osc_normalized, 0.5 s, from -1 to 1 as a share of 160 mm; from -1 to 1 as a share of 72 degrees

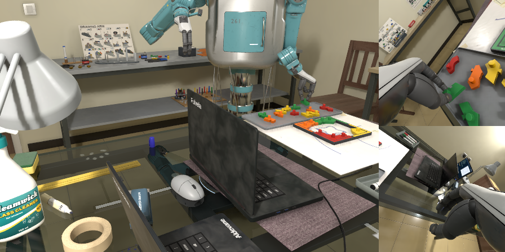R 439 -230 290, 0 0 -100, 97 26 0, 31, tips 15 24 124, 24 70 125, 6 70 125. L 247 300 53, 0 0 -100, 32 -95 0, 2, tips 15 -33 124, 16 -57 126, 7 -44 71. Base. Camera 1711 6 469, -91 -16 -37, -17 99 -1

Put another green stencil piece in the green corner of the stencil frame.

[0.000, 0.000, 0.000, 0.000, 0.000, 0.000, 0.34, 0.000, 0.000, 0.000, 0.000, 0.000, 0.000, 0.000, 0.000, 0.000, 0.306, 0.153, 0.047, 0.004, 0.001, -0.453, 0.99, 0.000, 0.000, 0.000, 0.000, 0.000, 0.000, 0.000, 0.000, 0.000, 0.000, 0.000, 0.000]
